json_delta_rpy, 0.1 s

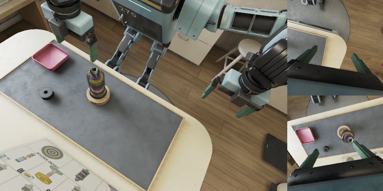R 506 6 1083, 0 0 -100, 0 100 0, 110. L 398 469 1047, 0 0 -100, 0 100 0, 110. Base. Camera 746 300 1476, -48 -11 -87, -49 86 16

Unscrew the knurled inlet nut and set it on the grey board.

{"base": {"forward": 1.1, "left": 6.6, "turn_left": 0.0}}
